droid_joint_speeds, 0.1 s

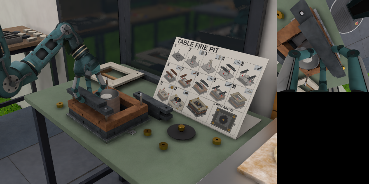R joints -4 -1 117 -40 -98 -119, 389 -50 128, 2 -2 -100, -37 93 -3, 40, tips 0 -25 151, 30 18 152, -22 12 150. Torso joints 833. Base. Camera -245 -785 603, 70 56 -44, 62 -79 -2

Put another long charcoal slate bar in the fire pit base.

[-0.01, -0.06, -0.14, 0.01, 0.14, 0.13, 0.83, 0.000, 0.000, 0.000, 0.000, 0.000, 0.000, 0.000, 0.000, 0.000, 0.000, 0.000, 0.000, 0.00]
